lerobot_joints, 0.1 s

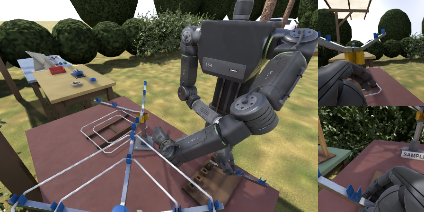R joints 2 1 -73 88 147 46 -79, 276 212 84, -1 64 -77, 100 0 -1, 8, tips 13 27 104, 20 47 106, 5 48 105, -8 34 54, -18 33 49. L joints 64 5 -123 53 6 58 92, 374 -105 148, -66 -39 -65, -14 90 -40, 40, tips 12 -13 105, 20 -66 105, 5 -65 105, -9 -34 55, -18 -33 50. Torso joints 841. Base. Camera 774 274 641, -59 -62 -52, -72 69 1
{"right_j1.pos": 2.3, "right_j2.pos": 0.7, "right_j3.pos": -72.8, "right_j4.pos": 87.6, "right_j5.pos": 147.1, "right_j6.pos": 46.3, "right_j7.pos": -78.6, "right_grip.pos": 10, "right_thumb_x.pos": 12.6, "right_thumb_y.pos": 26.9, "right_thumb_z.pos": 104.4, "right_index_x.pos": 20.4, "right_index_y.pos": 47.2, "right_index_z.pos": 106.0, "right_middle_x.pos": 5.3, "right_middle_y.pos": 48.1, "right_middle_z.pos": 105.2, "right_ring_x.pos": -8.2, "right_ring_y.pos": 33.7, "right_ring_z.pos": 54.2, "right_little_x.pos": -18.1, "right_little_y.pos": 33.2, "right_little_z.pos": 48.5, "left_j1.pos": 64.4, "left_j2.pos": 4.6, "left_j3.pos": -123.2, "left_j4.pos": 52.6, "left_j5.pos": 6.0, "left_j6.pos": 57.9, "left_j7.pos": 91.5, "left_grip.pos": 50, "left_thumb_x.pos": 12.3, "left_thumb_y.pos": -12.6, "left_thumb_z.pos": 104.8, "left_index_x.pos": 20.0, "left_index_y.pos": -65.7, "left_index_z.pos": 105.2, "left_middle_x.pos": 5.4, "left_middle_y.pos": -65.5, "left_middle_z.pos": 105.4, "left_ring_x.pos": -8.5, "left_ring_y.pos": -34.0, "left_ring_z.pos": 55.4, "left_little_x.pos": -18.4, "left_little_y.pos": -32.9, "left_little_z.pos": 49.9, "t1.pos": 840.9, "forward.pos": 0.0, "left.pos": 0.0, "turn_left.pos": 0.0}

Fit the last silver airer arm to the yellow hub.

{"right_j1.pos": 2.5, "right_j2.pos": 0.8, "right_j3.pos": -72.9, "right_j4.pos": 89.2, "right_j5.pos": 147.9, "right_j6.pos": 47.6, "right_j7.pos": -79.6, "right_grip.pos": 0, "right_thumb_x.pos": 13.4, "right_thumb_y.pos": 36.4, "right_thumb_z.pos": 101.7, "right_index_x.pos": 19.4, "right_index_y.pos": 41.1, "right_index_z.pos": 104.0, "right_middle_x.pos": 5.2, "right_middle_y.pos": 45.5, "right_middle_z.pos": 104.1, "right_ring_x.pos": -8.2, "right_ring_y.pos": 33.7, "right_ring_z.pos": 52.5, "right_little_x.pos": -17.5, "right_little_y.pos": 33.2, "right_little_z.pos": 47.4, "left_j1.pos": 64.4, "left_j2.pos": 4.6, "left_j3.pos": -123.2, "left_j4.pos": 52.6, "left_j5.pos": 6.1, "left_j6.pos": 57.9, "left_j7.pos": 91.5, "left_grip.pos": 50, "left_thumb_x.pos": 13.0, "left_thumb_y.pos": -12.3, "left_thumb_z.pos": 104.9, "left_index_x.pos": 19.5, "left_index_y.pos": -66.4, "left_index_z.pos": 105.4, "left_middle_x.pos": 5.4, "left_middle_y.pos": -65.5, "left_middle_z.pos": 105.4, "left_ring_x.pos": -8.5, "left_ring_y.pos": -34.1, "left_ring_z.pos": 55.2, "left_little_x.pos": -17.9, "left_little_y.pos": -32.8, "left_little_z.pos": 49.2, "t1.pos": 840.9, "forward.pos": 0.0, "left.pos": -0.1, "turn_left.pos": 0.0}
